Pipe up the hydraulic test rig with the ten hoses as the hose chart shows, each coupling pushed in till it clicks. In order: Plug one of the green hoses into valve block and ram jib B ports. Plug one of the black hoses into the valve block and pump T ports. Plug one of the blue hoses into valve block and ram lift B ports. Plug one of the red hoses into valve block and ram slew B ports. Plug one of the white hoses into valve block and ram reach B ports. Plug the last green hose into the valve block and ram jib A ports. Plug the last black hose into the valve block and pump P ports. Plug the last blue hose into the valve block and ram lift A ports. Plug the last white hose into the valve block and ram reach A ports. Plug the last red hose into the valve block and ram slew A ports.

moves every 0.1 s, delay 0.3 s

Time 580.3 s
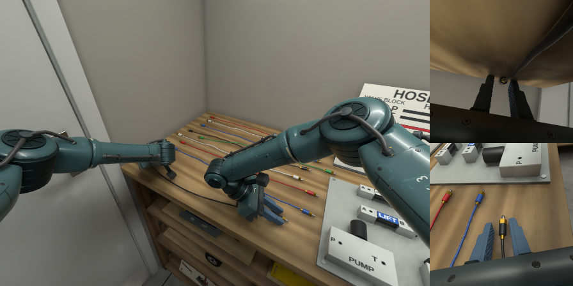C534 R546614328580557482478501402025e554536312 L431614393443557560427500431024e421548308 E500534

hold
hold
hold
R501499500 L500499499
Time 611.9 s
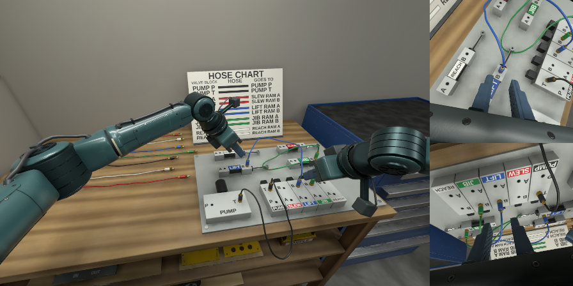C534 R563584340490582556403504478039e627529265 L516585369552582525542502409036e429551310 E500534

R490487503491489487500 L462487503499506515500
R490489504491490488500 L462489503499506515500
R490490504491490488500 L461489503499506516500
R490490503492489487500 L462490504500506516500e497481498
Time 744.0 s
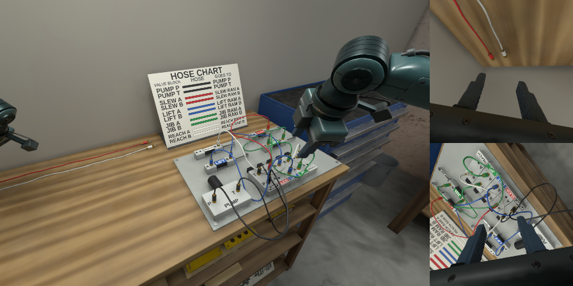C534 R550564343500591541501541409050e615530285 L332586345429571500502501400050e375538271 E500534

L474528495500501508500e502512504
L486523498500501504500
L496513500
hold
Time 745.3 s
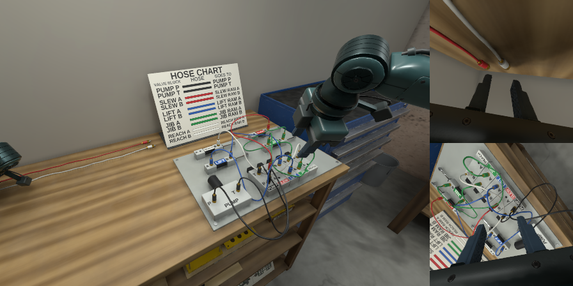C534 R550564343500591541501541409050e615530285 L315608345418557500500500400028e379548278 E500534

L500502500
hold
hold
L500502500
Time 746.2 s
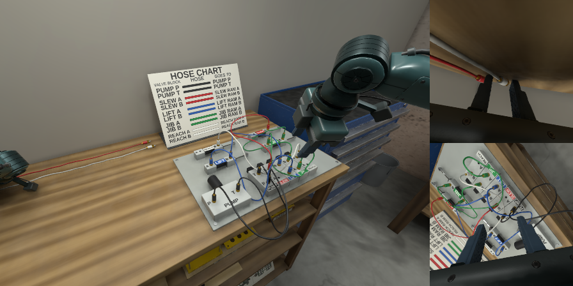C534 R550564343500591541501541409050e614530286 L315613346418557500500501400028e381552280 E500534

L500501500
hold
L499501500
hold
hold
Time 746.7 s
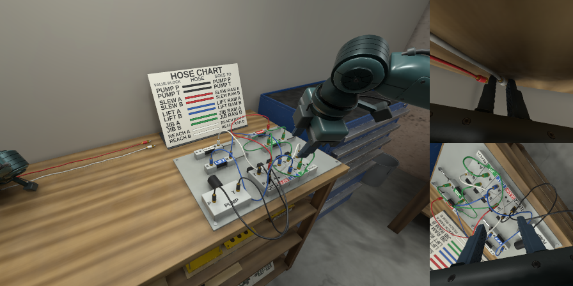C534 R550564343500591541501541409050e614530285 L315613346418557500500501400013e381551280 E500534

L501499500
R500500502500500499500 L508491501500500499500
R501500503499500497500 L518481502501501497500
R502500504499500496500 L532476501502501494500
R502500505499499495500 L543475499503501492500
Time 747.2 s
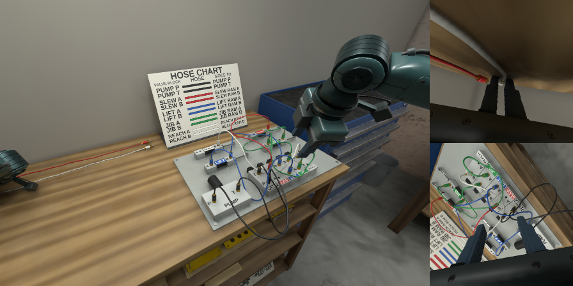C534 R550564343500591541501541409050e615530285 L315613346418557500500501400012e381551280 E500534

R501500506499499494500 L549477499503501491500e489483482
R501500506499500494500 L551480498504502491500e493485485
R502500506499500495500 L553483497504502490500
R502501506498499495500 L554485496503501489500
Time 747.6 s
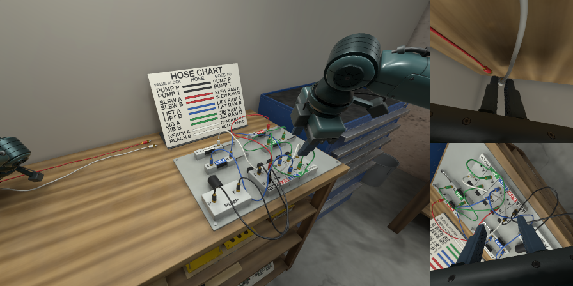C534 R550564345506592540504539408050e611528288 L331602346424565505498505400012e375543271 E500534

R502500506499499495500 L554485497504501489500
R502500505499500494500 L554487497504502489500
R501500506499500494500 L554487496504502489500
R501500506499499495500 L555487496504502489500e501493501
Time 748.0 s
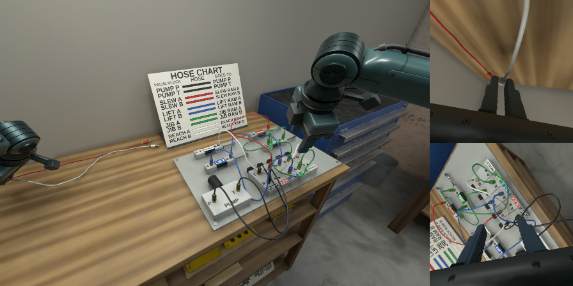C534 R551564348513592538508537407050e608527291 L354595345434575511496511401012e373539267 E500534

R502500506499499495500 L555488496504502489500e502492503
R502500506499500494500 L556488495504502489500e503494505
R502500506499500494500 L556489495504502488500e504496507
R501499506499499495500 L556489496504502488500e506495510
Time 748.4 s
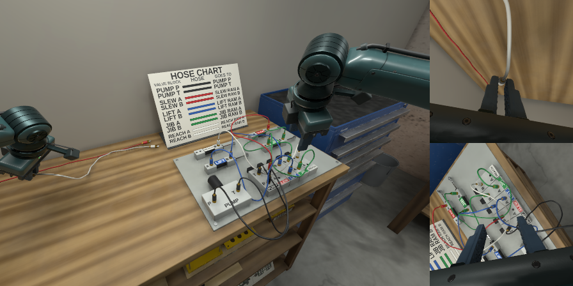C534 R552564350519591537511535407050e606527293 L375590344446582518495518402012e373537266 E500534

R502499506499499495500 L556489496504502489500e507495512
R502500506498500495500 L557489496504502489500e508493513
R502500506498500495500 L556489495504502488500
R501500505499499494500 L556489496504502488500
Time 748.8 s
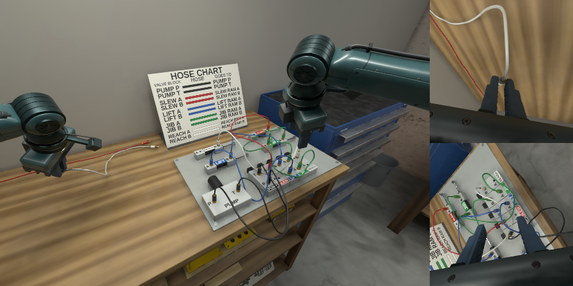C534 R552564353526590535514533407050e602525295 L399584342461588525495525403012e374535269 E500534

R502500505499499494500 L556489495504502489500
R502500506499500495500 L556489495505502489500
R502499506499500495500 L556489495505503488500
R501499506499499495500 L553490495504503489500e515493517
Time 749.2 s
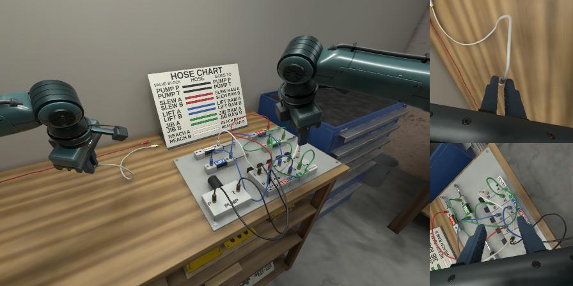C534 R553564355534588533518529406050e598524298 L424579340477592532497532405012e378532275 E500534

R501500505499499496500e493494503 L543492497503502491500e514494514
R501500503499500497500e495493501 L531494497502501493500e512497511
R500499501500500498500e497495500 L516497498e505497505
L505499500e502499502
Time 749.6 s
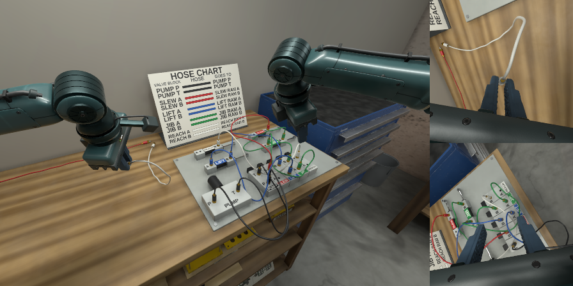C534 R554564358540586532521526406050e595523300 L448575338493592539500539408012e384530283 E500534

hold
hold
hold
hold
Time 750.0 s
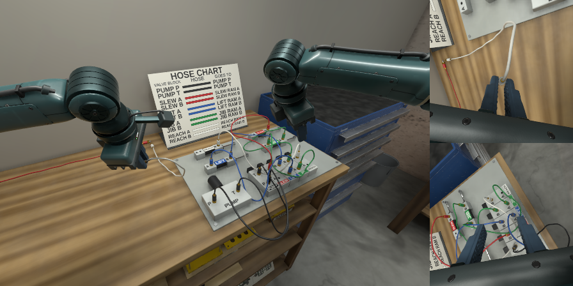C534 R554564359543585532522525406050e593521300 L457573337499591541502541409012e388529286 E500534

B500500502
B500498508
B500495518
B500492528
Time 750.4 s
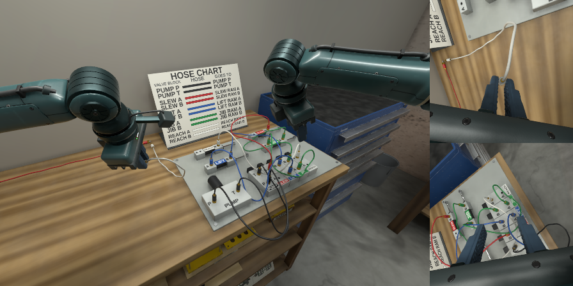C534 R554563359543585532522525406050e593521300 L456573337499591541502541409012e388529286 E500534

B501490536
B501488544
L500500500 B501486553
B501484560
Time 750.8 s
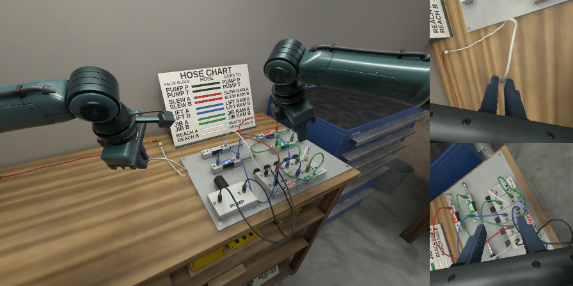C534 R554563359543585532522525406050e593521300 L456573337499591541502541409012e387529286 E500534

R500500500 B501483566
B501481570
B502480575
B502479577
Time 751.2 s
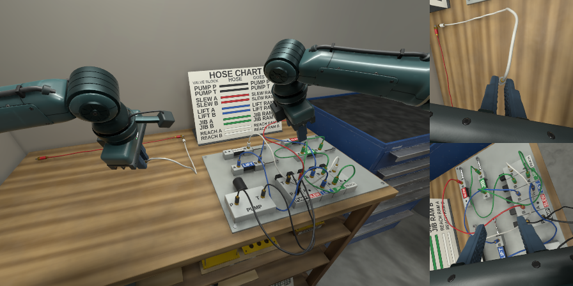C534 R554564359543585532521525405050e593521300 L456573337499591541502541409012e387529286 E500534

B502479579
B502478581
B502479580
B502479578
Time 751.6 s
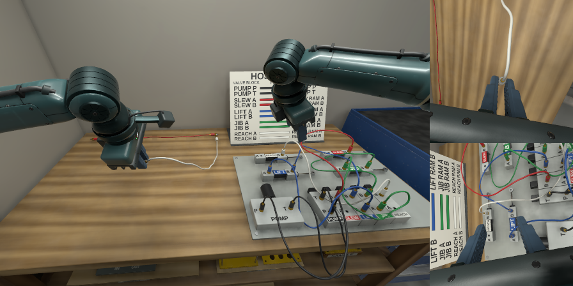C534 R554564359543585532521525405050e594521297 L456573337499591541502541409012e388529289 E500534

B501480575
B501481572
B501482566
B501483560
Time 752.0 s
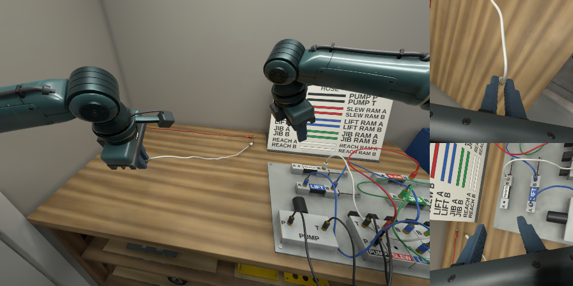C534 R554564359543585532521524405050e594521297 L456573337499591541502541409012e388529289 E500534

B501485554
B501488547
B501490538
B501492529
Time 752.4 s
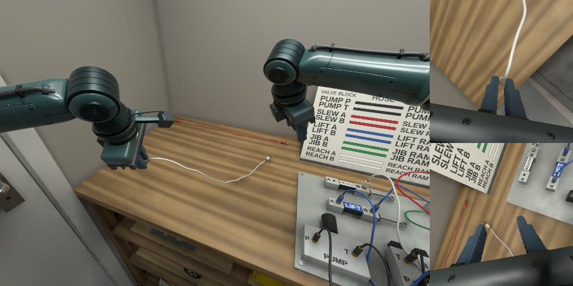C534 R554564359543585532521525405050e594521298 L456573337499591541502541409012e388529288 E500534

B500495520
B500498510
hold
hold
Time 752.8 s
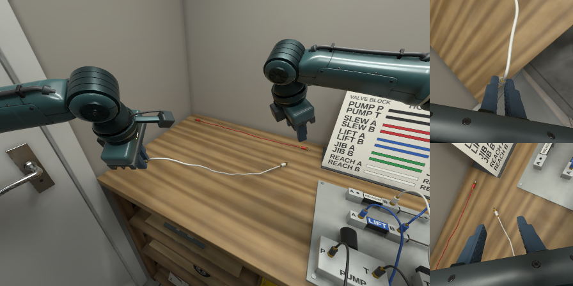C534 R554564359543585532521525405050e593521299 L456573337499591541502541409012e388529287 E500534

hold
hold
hold
R502506505499498496500
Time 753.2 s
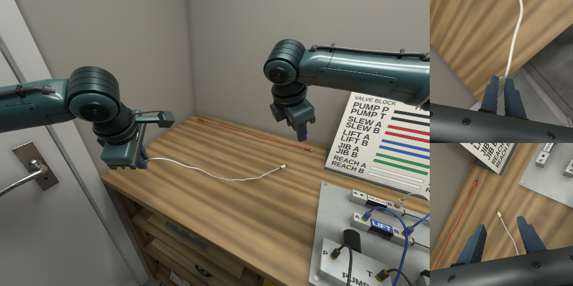C534 R554564359543585532522525406050e593521300 L456573337499591541502541409012e387529286 E500534

R505513511499496492500
R507520516499495488500
R508524519498494486500
R509527521498493485500
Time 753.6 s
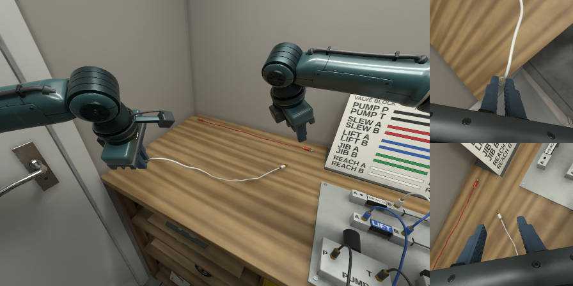C534 R555565360546583532524523406050e592522300 L456573337499591541502541409012e387529286 E500534

R509529521498493485500
R509533520498493485500
R508536519498494485500
R507540518499494487500e480519509
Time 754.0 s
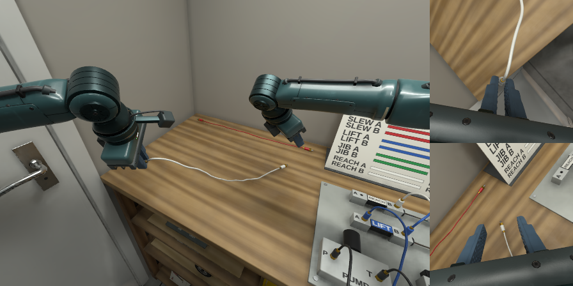C534 R559578370561571535538512408050e584528306 L456573337499591541502541409012e387529286 E500534

R506541515499495489500
R504534509499497493500
R501526504500498497500
R500514501
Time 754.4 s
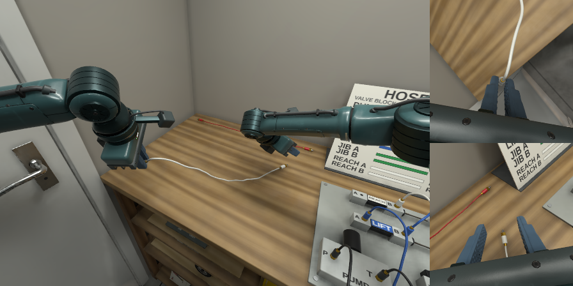C534 R562595378571559539547501412050e576536310 L456573337499591541502541409012e388529286 E500534

hold
hold
R500500500
hold
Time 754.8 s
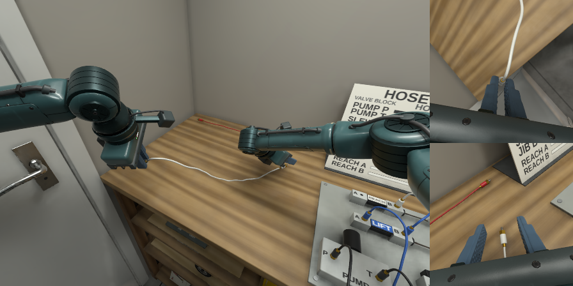C534 R562602379572557540548500413050e574541310 L456573337499591541502541409012e387529286 E500534

R499505501500500500474
R498513503
R498519503
R499521502
R499518501
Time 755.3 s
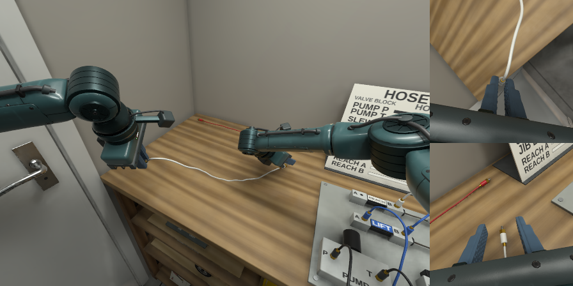C534 R562603379572557540549500413042e573541310 L456573337499591541502541409012e387529286 E500534

R499514500
R500509499
R501504500
hold
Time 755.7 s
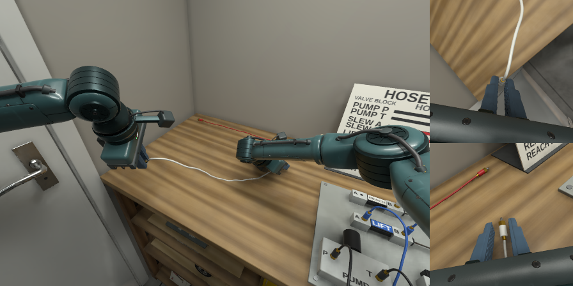C534 R561611380572557540548500413024e570547311 L456573337499591541502541409012e387529286 E500534

R501502500499500500500
hold
hold
R501501500
R501501500500500500476
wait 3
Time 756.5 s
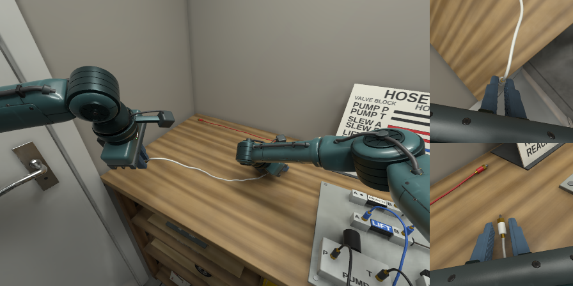C534 R561613380572557540549500413023e570548311 L456573337499591541502541409012e388529286 E500534

hold
hold
R500499499499500501500 L501500501
R498488496500501502500 L506499503500499499500
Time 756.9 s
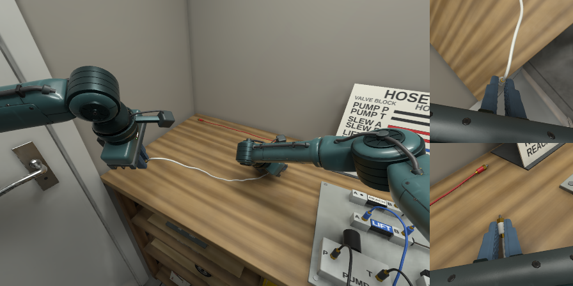C534 R561613380572557540549500413010e570549311 L456573337499591541502541409012e388529286 E500534

R497475493501502503500 L511497505499498497500
R500466487502505507500 L516496507498498495500
R505461480503509512500e529472492 L519495509498498494500
R510463478504510514500e534473488 L521495510499497494500
R512467477504510514500e535478485 L522495510499497494500
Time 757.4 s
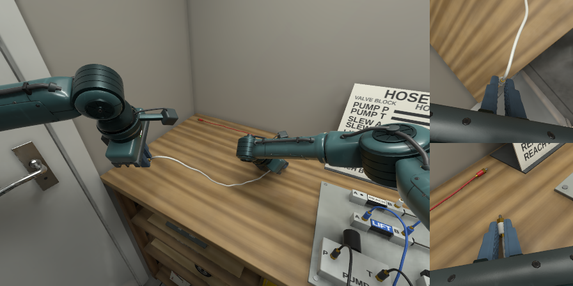C534 R561606377570560539547503412010e576542310 L460572338501592540504540408012e390529289 E500534

R513471477503511514500e532482484 L521495511498497494500
R513473478503511514500e532487482 L521495511498497494500
R513474478504511515500e532489480 L521495510499497494500
R514476478504511515500 L521495510499498494500
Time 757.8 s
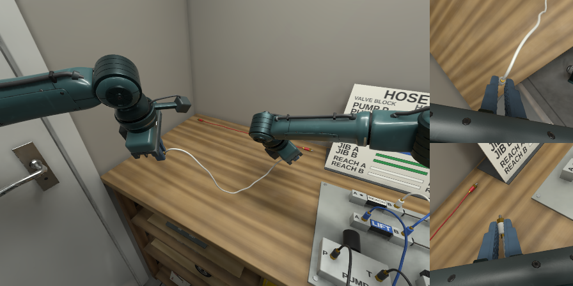C534 R565591368562571534532516407010e590532304 L469570343508592538512537408012e396528294 E500534

R515477479504511514500 L521494510498498494500
R515478480503510514500 L521494511498497494500
R514478480503510514500 L521495511499497494500
R514478479504511515500 L521495510499497494500
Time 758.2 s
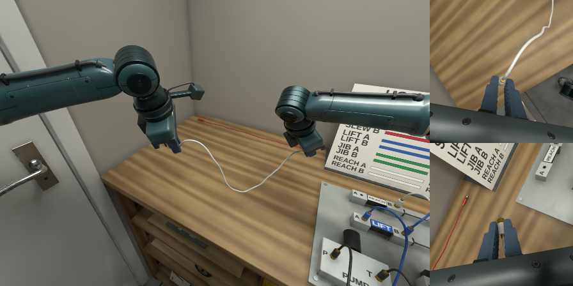C534 R570581359551581529515526404010e601529297 L477568347514592536518533407012e401528297 E500534

R515479479504511514500 L520495510498497494500
R515480481504510514500 L520495510498497495500
R512484485503508511500 L517496508499498496500
R508489489502505508500 L512496506500499497500
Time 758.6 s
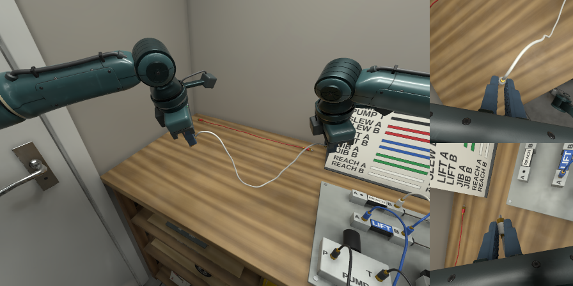C534 R577570349535590527490533406010e616528283 L487565352521592534525528407012e410529302 E500534

R504494495501503504500 L505498503500499498500e504496501
hold
R500500500 L500500500
hold
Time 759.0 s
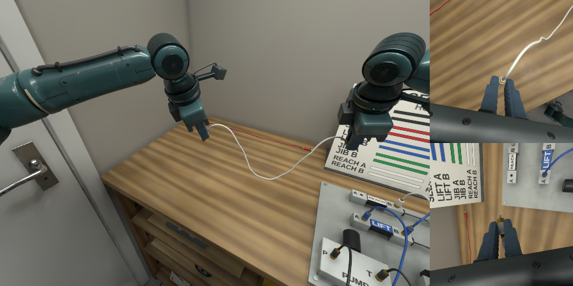C534 R582564343525593528477534409010e621529276 L493564355525591533529525408012e414529304 E500534

hold
hold
hold
hold
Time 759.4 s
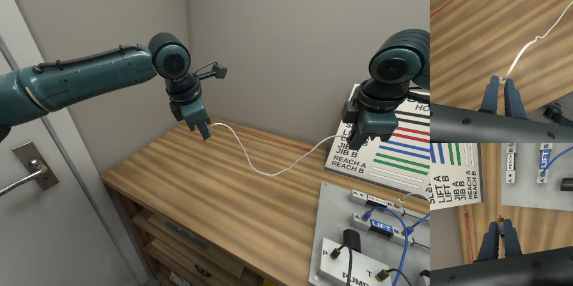C534 R582564343524593528475534409010e621529276 L494564356526591533530525408012e414528304 E500534

B500500499
B500500491
B500499477
B501499462
B501499449
B501498440
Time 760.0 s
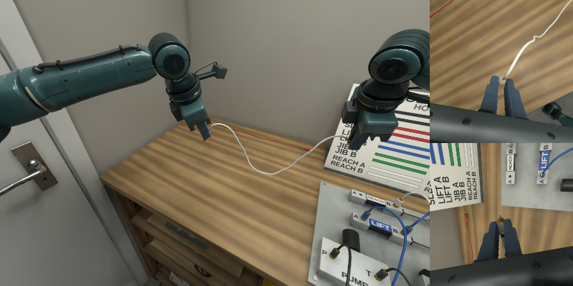C534 R582564343524593528475534409010e622528276 L494564356526591533530525408012e414528304 E500534

B501498433
B501498429
B501498429
B501498433
